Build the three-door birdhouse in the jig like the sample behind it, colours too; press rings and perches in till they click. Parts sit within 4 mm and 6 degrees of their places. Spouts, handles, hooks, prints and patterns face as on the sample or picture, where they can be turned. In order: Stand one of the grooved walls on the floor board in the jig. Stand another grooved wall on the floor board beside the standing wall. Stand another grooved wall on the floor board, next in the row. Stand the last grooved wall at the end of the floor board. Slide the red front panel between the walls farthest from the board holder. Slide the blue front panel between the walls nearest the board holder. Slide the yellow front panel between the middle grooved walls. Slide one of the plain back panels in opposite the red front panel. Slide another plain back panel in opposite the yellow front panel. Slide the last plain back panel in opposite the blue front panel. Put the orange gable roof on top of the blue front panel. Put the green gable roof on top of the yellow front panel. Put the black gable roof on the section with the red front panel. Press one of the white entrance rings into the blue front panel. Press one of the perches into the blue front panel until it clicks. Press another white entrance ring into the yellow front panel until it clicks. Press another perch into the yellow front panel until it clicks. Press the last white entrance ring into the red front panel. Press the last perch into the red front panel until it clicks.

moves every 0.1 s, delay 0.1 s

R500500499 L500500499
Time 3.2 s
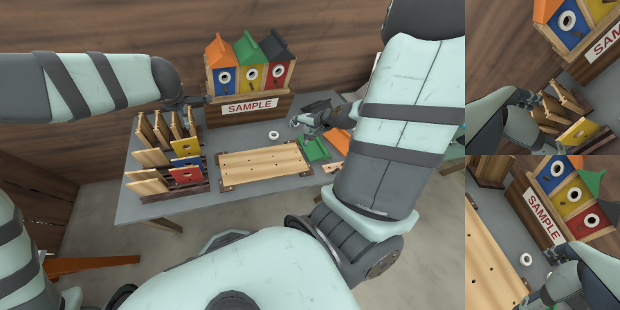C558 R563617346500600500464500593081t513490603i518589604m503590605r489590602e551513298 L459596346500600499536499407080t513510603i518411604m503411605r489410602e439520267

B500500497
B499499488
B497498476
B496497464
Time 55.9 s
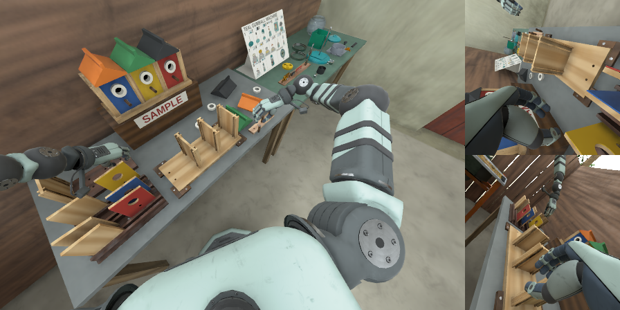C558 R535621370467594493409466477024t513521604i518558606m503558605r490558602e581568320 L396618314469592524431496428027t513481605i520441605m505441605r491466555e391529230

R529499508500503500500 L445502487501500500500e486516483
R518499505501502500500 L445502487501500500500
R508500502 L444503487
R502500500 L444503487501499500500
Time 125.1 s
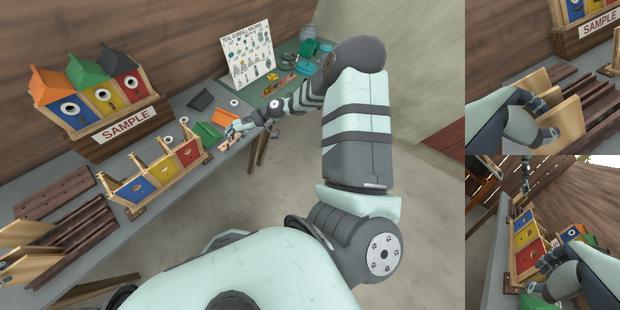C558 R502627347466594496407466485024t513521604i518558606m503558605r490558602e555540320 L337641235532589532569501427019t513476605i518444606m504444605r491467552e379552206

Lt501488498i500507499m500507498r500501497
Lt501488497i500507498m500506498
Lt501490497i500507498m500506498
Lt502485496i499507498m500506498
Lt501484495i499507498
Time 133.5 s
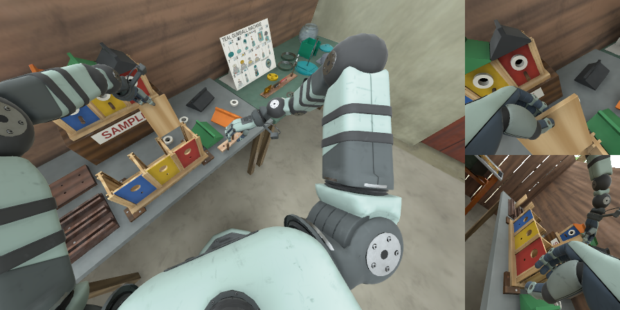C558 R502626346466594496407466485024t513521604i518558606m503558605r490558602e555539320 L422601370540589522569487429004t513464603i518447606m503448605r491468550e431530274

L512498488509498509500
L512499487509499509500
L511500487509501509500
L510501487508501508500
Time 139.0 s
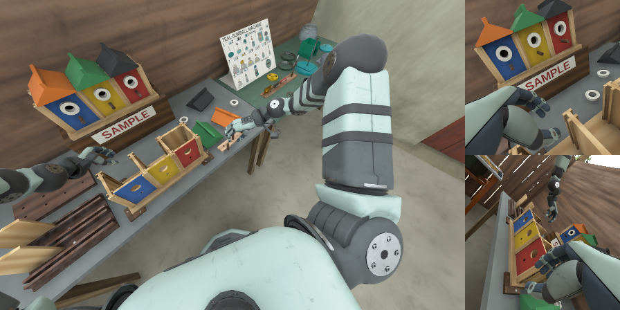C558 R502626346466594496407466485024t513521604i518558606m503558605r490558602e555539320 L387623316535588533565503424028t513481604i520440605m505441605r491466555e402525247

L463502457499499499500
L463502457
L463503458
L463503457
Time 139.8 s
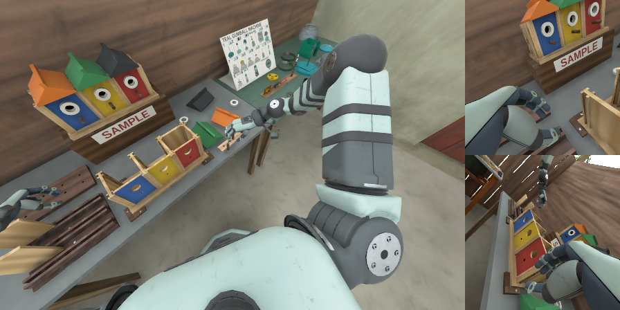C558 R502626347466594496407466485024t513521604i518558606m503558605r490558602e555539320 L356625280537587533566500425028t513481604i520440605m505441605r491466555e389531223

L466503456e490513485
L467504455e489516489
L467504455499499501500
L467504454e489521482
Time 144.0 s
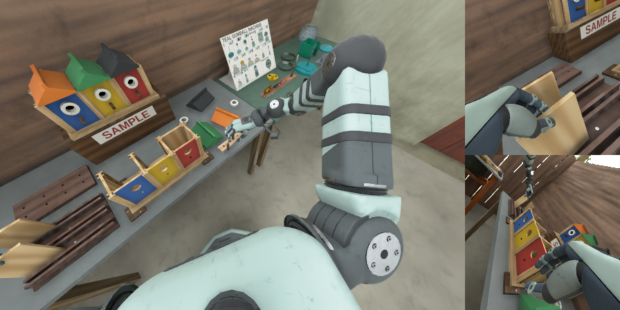C558 R502627347466594496407466485024t513521604i518558606m503558605r490558602e555540320 L327641241535589529564500423004t513464604i518446606m503448605r491468549e377560204

L501491500
L501481501
L502468502
L505459505500500499500
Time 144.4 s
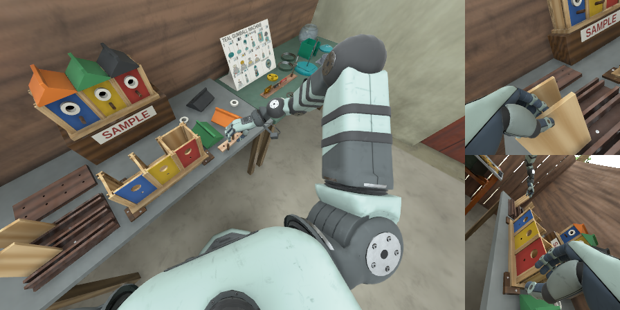C558 R502627347466594496407466485024t513521604i518558606m503558605r490558602e555540320 L328633241535589529564500423004t513463604i518445606m503447606r491468549e378555206

L511457516499500497500
L518461527499501496500
L522466534499501495500
L524469537498501494500
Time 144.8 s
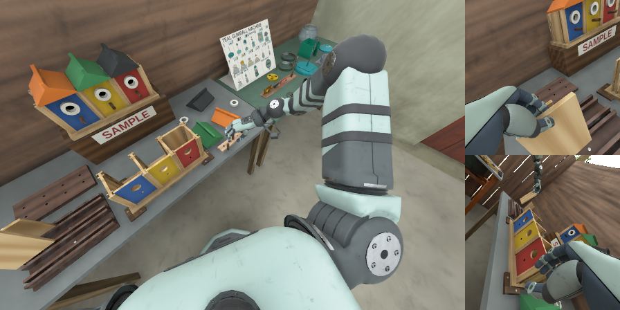C558 R502627347466594496407466485024t513521604i518558606m503558605r490558602e555540320 L334617251540587528564496423004t513463604i518445606m503447606r491468549e383540214

L525471538498500494500
L526473539498500495500
L526476541498500495500
L526479542497499496500
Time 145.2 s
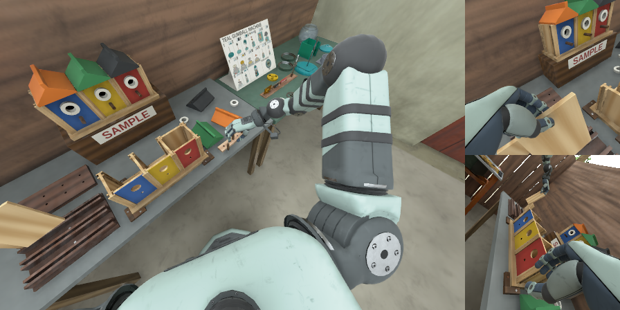C558 R502627347466594496407466485024t513521604i518558606m503558605r490558602e555540320 L344605268547585525563488423004t513463604i518445606m503447606r491468549e391528225

L527482543497499497500
L528484544498499497500
L528486544498498498500
L527487544497498498500
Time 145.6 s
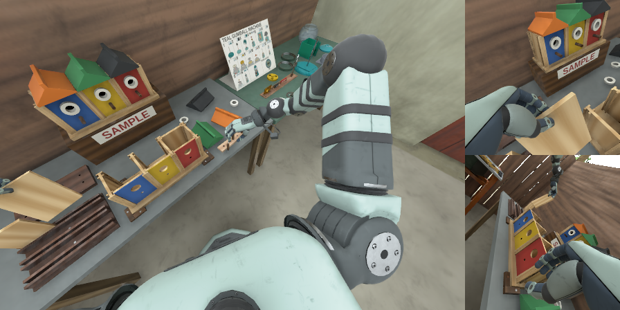C558 R502627347466594496407466485024t513521604i518558606m503558605r490558602e555540320 L355598287550584523564482425004t513463604i518445606m503447606r491468549e400521236

L528488545497499498500
L528490545497499498500
L529492545498499499500
L530494545498499499500
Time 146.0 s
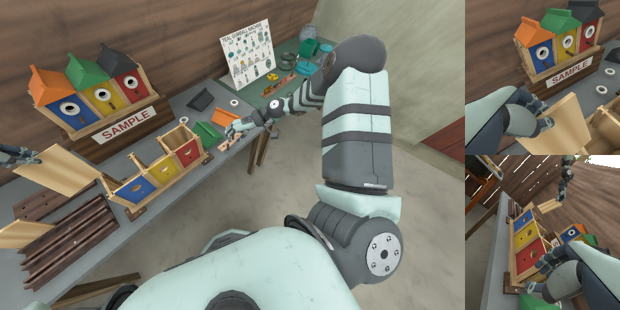C558 R502627347466594496407466485024t513521604i518558606m503558605r490558602e555539320 L367593306551584520565477427004t513463604i518445606m503447606r491468549e409518246

L530497544498499499500
L531499544498500499500
L531502544498500499500
L531503543498500498500
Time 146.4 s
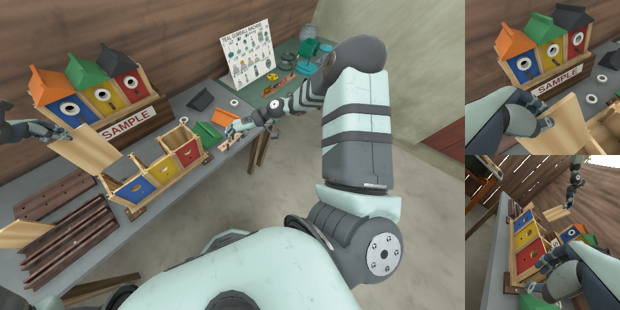C558 R502627346466594496407466485024t513521604i518558606m503558605r490558602e555539320 L380593325552583517565474428004t513463604i518445606m503447606r491468549e416519256

L532505543
L532506542499501499500
L530506539499501499500
L525506534499501499500
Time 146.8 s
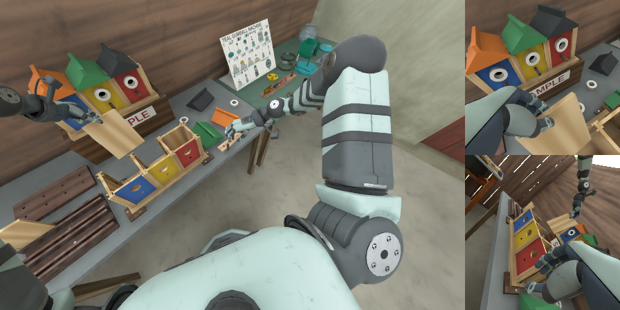C558 R502627346466594496407466485024t513521604i518558606m503558605r490558602e555539320 L393595343554583514564471429004t513463604i518445606m503447606r491468549e421524265

L516509522
L508512510
L503508502500500500500
L501503499
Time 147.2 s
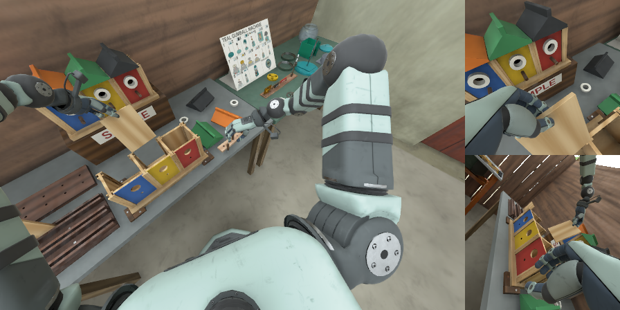C558 R502627346466594496407466485024t513521604i518558606m503558605r490558602e555539320 L397598350555583513563470429004t513463604i518445606m503447606r491468549e422528269

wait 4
L500500498
hold
L500500498
hold
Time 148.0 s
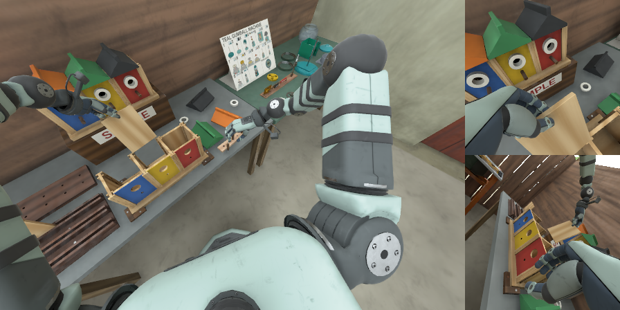C558 R502627346466594496407466485024t513521604i518558606m503558605r490558602e555539320 L397598350555583513563470428004t513463604i518445606m503447606r491468549e422528269

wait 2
L500502498501501501500
L501503498501501502500
L501504498502502502500
L501503498502502503500
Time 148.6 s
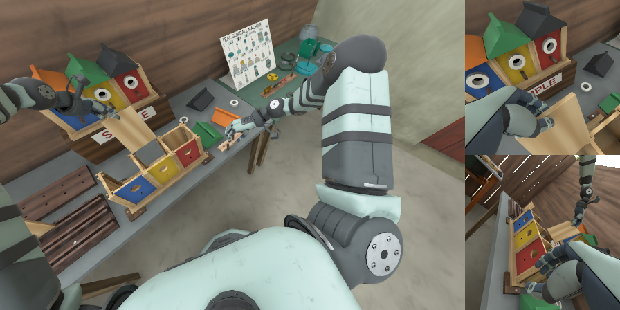C558 R502627346466594496407466485024t513521604i518558606m503558605r490558602e555539320 L397599349553584514562472427004t513463604i518445606m503447606r491468549e422528269

L501503498502502503500
L501503498
L501502498501501501500
hold
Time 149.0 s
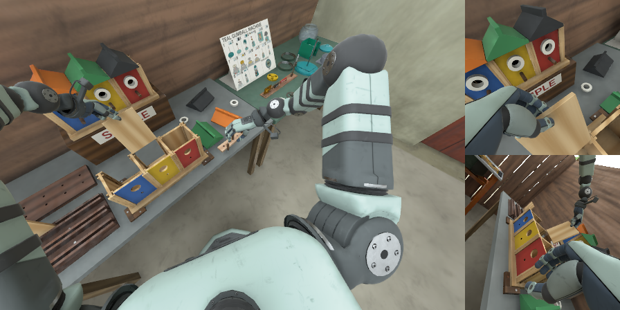C558 R502627346466594496407466485024t513521604i518558606m503558605r490558602e555539320 L397600349551585514562476425004t513463604i518445606m503447606r491468549e424528269

L500500499
hold
hold
hold
L501503499
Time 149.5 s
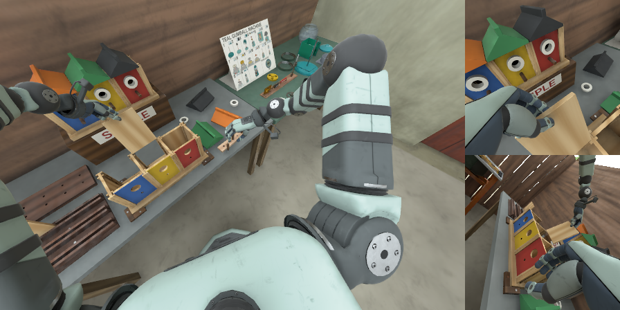C558 R502627346466594496407466485024t513521604i518558606m503558605r490558602e555539320 L397600349551585514562476425004t513463604i518445606m503447606r491468549e424528269

L501504498
L500504497
hold
L500501499499500501500
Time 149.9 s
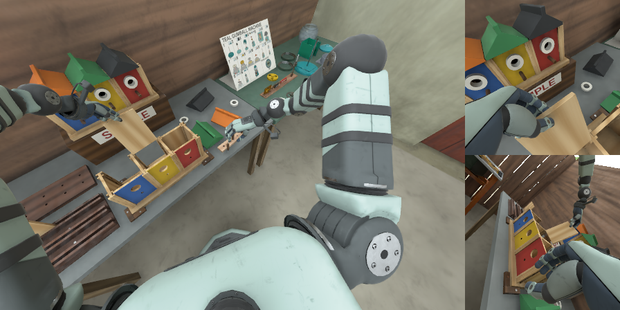C558 R502627346466594496407466485024t513521604i518558606m503558605r490558602e555539320 L397602349551585514562476425004t513463604i518445606m503447606r491468549e424528269

L503502502498500503500
L504502501500500505500
L504501498503500505500
L506498494507500507500e520491500
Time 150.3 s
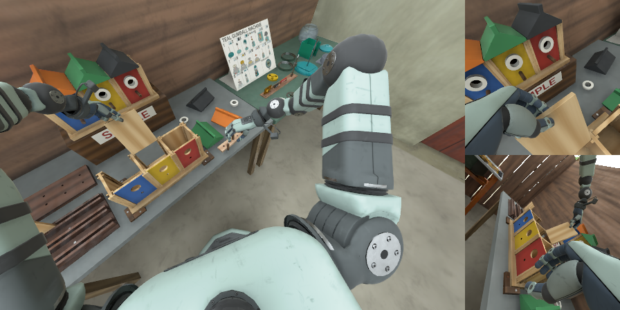C559 R502627346466594496407466485024t513521604i518558606m503558605r490558602e555539320 L398602349547587514563478425004t513463604i518445606m503447606r491468549e427527270

L509497490510501508500e526488498
L512497488510499509500
L512498487509497510500
L512499487509499510500e522488493
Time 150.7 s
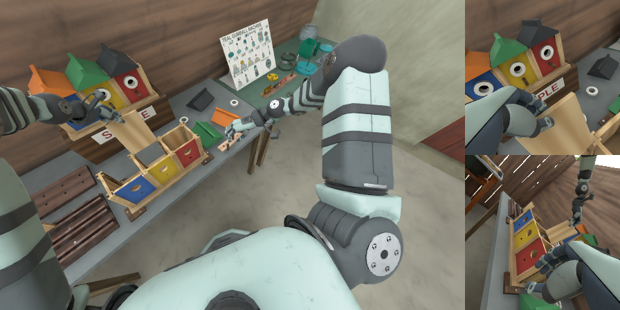C558 R502627346466594496407466485024t513521604i518558606m503558605r490558602e555539320 L401601346536590526565496424004t513463604i518445606m503447606r491468549e440522269

L512500487509502509500e511489490
L510501488508501508500e506490489
L509502489507499507500e504491491
L506502492
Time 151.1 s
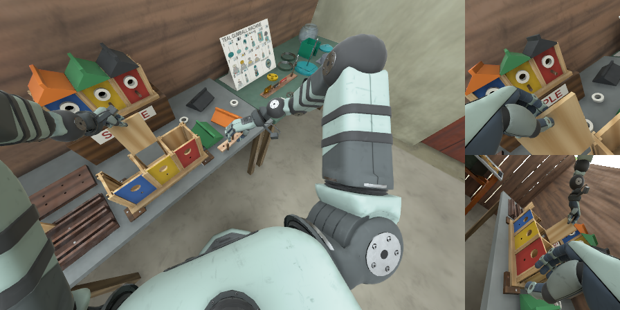C558 R502626346466594496407466485024t513521604i518558606m503558605r490558602e555539320 L406601342524590537564514424004t513463604i518445606m503447606r491468549e444517265

L503503495500500500500
L501503498498501498500
hold
hold
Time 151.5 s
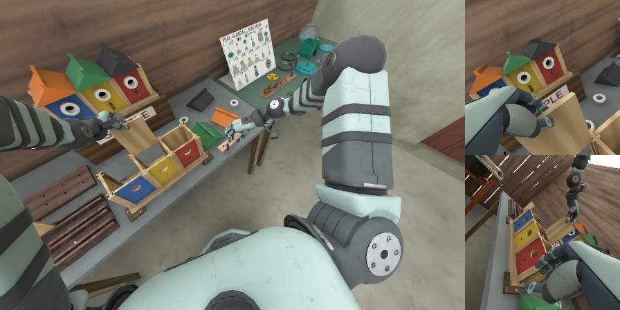C558 R502627346466594496407466485024t513521604i518558606m503558605r490558602e555540320 L407602340524590537564515424004t513463604i518445606m503447606r491468549e443517264

hold
L501506499
L501514499
L501520499
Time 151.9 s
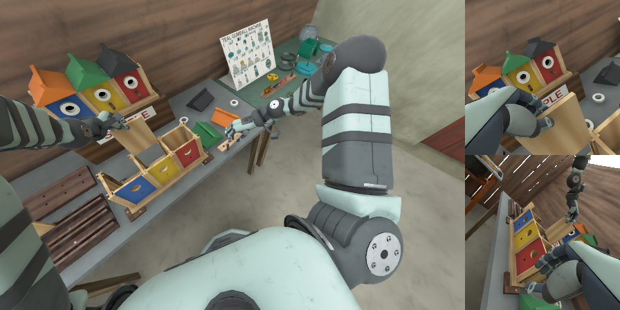C558 R502627346466594496407466485024t513521604i518558606m503558605r490558602e555540320 L407604341524590537564514424004t513463604i518445606m503447606r491468549e442518266

L501522499500499501500
L500523499
L501526499
L500529499
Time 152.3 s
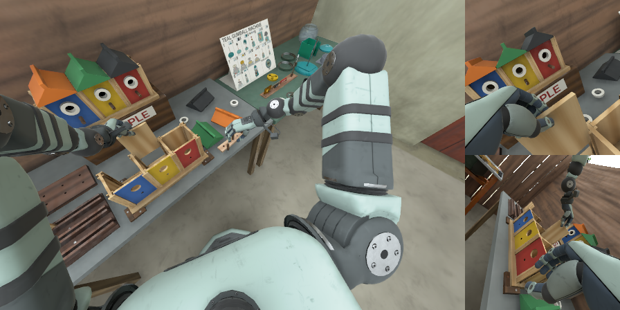C558 R502627346466594496407466485024t513521604i518558606m503558605r490558602e555540320 L407613341523590537564515425004t513463604i518445606m503447606r491468549e440523271

L500531499
L500532499
L501533499
L500532499
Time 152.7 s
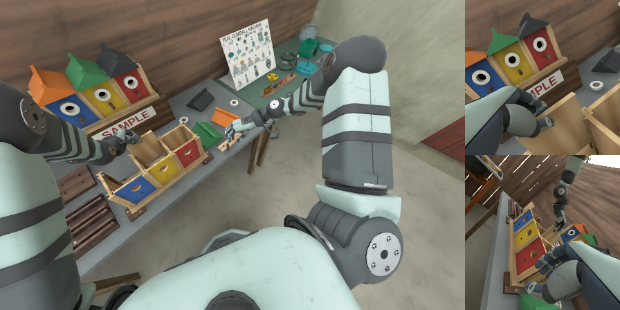C558 R502627346466594496407466485024t513521604i518558606m503558605r490558602e555540320 L407626341523590537564515425004t513463604i518445606m503447606r491468549e437531277

L500529499
L500521499
L500513499
L500506499
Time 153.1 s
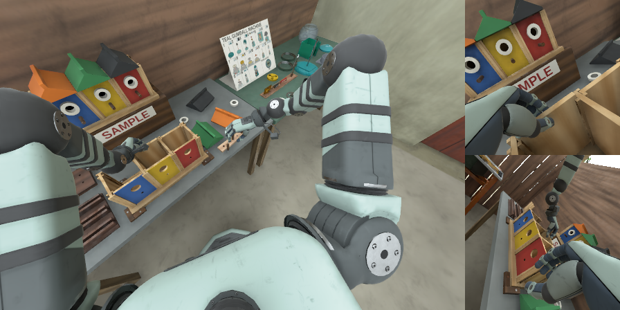C558 R502627346466594496407466485024t513521604i518558606m503558605r490558602e555539320 L407637341523590537564515425004t513463604i518445606m503447606r491468549e434538280

hold
hold
Lt501499499i500505499m500505498
L500500499t500501500i500501500m500501500
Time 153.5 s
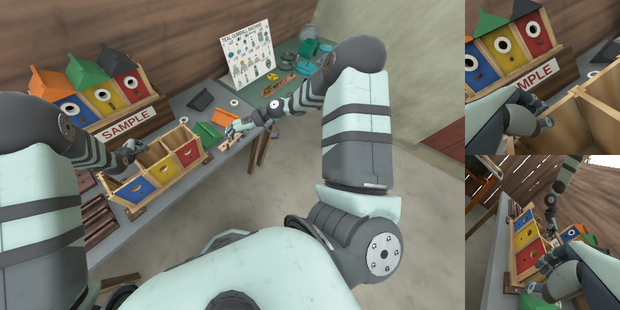C558 R502627346466594496407466485024t513521604i518558606m503558605r490558602e555540320 L407638341522590537564515425005t513464604i518445606m503447606r491468549e434538280

Li500499500m500499500
hold
Lt500499500i500498500m500498500
L500500499t500500499
Lt500505500i499495500m500495500
Lt499514499i500494499m501493499r500499503
